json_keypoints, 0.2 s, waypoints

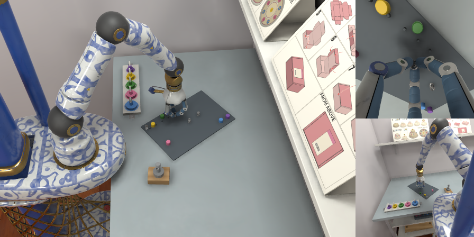R 433 210 52, 1 0 -100, 72 69 0, 8, tips 0 -12 146, 9 5 146, -12 7 146. Base. Camera 337 -819 1220, 7 65 -76, 99 -10 0
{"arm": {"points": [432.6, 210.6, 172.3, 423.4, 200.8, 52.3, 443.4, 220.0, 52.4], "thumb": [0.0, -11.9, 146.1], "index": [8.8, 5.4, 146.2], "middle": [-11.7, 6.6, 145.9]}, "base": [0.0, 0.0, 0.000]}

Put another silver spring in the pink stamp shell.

{"arm": {"points": [395.0, 244.9, 184.1, 387.9, 237.4, 64.1, 401.5, 252.1, 64.0], "thumb": [0.0, -7.9, 144.1], "index": [3.8, 2.8, 143.3], "middle": [-7.1, 3.5, 143.1]}}
